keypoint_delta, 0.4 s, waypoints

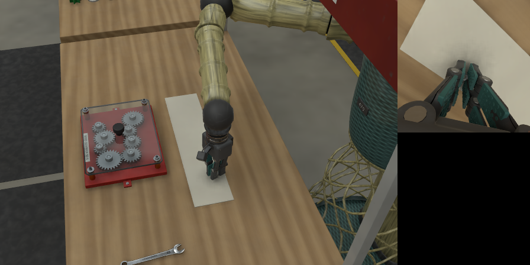R 56 1068 905, 1 100 0, -57 1 82, 8. Base. Camera 1090, 0 71 71, 100 0 0

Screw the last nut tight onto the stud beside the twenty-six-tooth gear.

R489450499498500506500500496 B500500500
